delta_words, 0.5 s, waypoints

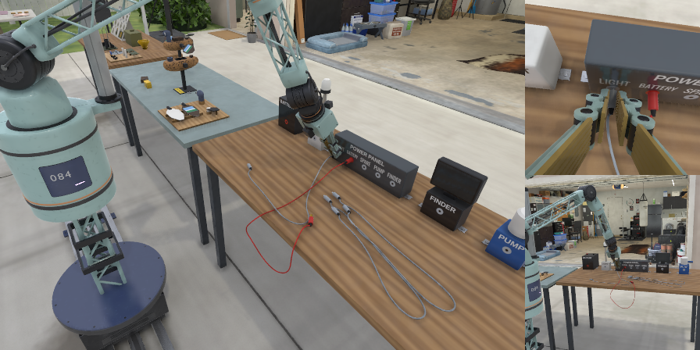R 289 678 1139, 47 83 31, 55 0 -84, 11. Base. Camera 742, 0 57 82, 100 0 0

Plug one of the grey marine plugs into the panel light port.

R right 12 away 9 tipaway 1 tipright 1 close 11 B500500500
